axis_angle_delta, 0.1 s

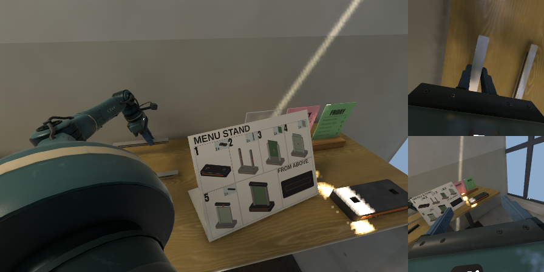R 281 -364 295, 83 55 -7, 55 -83 -5, 110. L 323 711 71, 29 -16 -94, -49 -87 0, 22. Base. Head 50 34. Camera 86 68 528, 53 64 -56, 77 -64 0

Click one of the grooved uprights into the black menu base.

right position: 0.0 0.0 0.0
left position: -1.1 -1.3 1.0; rotation: -0.97 0.23 0.02 0.2; gripper: 0.0
base: 0.0 0.0 0.0
head: -0.1 0.1
